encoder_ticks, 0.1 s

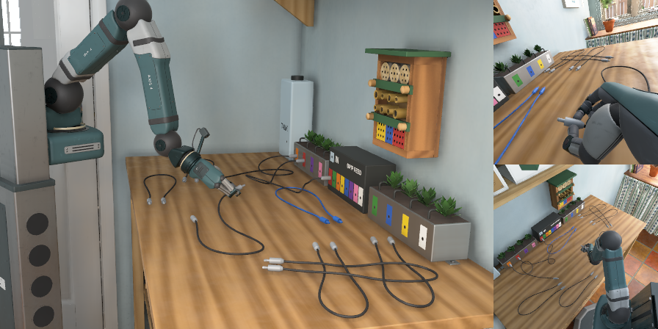R joints 68 42 128 -47 71, 302 -499 53, 74 -31 -60, -46 -88 -10, 2, tips 17 34 106, 18 57 108, 6 45 63. Torso joints 649. Base. Camera -735 -1617 479, 67 71 -22, 73 -69 2
2821,2525,3500,1515,2854,2,17,34,106,18,57,108,6,45,63,649,0,0,2048

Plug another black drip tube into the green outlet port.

2763,2511,3434,1654,2914,0,18,40,103,20,51,105,6,45,63,649,0,0,2048
